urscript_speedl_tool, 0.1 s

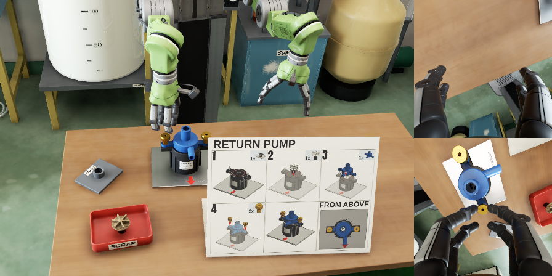R -72 805 980, 0 100 0, -23 0 -97, 16, tips 19 -16 147, 18 16 147, -18 16 147, -18 -16 147. L 286 847 1158, -10 99 -6, -96 -8 26, 126, tips 18 74 147, 18 -74 147, -18 -74 147, -18 74 147. Base. Camera 1833, 3 65 76, 100 -5 0

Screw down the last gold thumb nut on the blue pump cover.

speedl(in_tool([-0.003, -0.083, -0.069, -0.27, 0.16, 0.52]), a=5) # right
rq_move(189) # right
set_thumb([0.000, -0.060, 0.000]) # right
set_index([0.000, 0.060, 0.000]) # right
set_middle([0.000, 0.060, 0.000]) # right
set_ring([0.000, -0.060, 0.000]) # right
speedl(in_tool([0.005, 0.001, 0.001, 0.00, 0.00, 0.00]), a=5) # left
rq_move(0) # left
set_thumb([0.000, 0.000, 0.000]) # left
set_index([0.000, 0.000, 0.000]) # left
set_middle([0.000, 0.000, 0.000]) # left
set_ring([0.000, 0.000, 0.000]) # left
set_base([0.000, 0.000, 0.00])
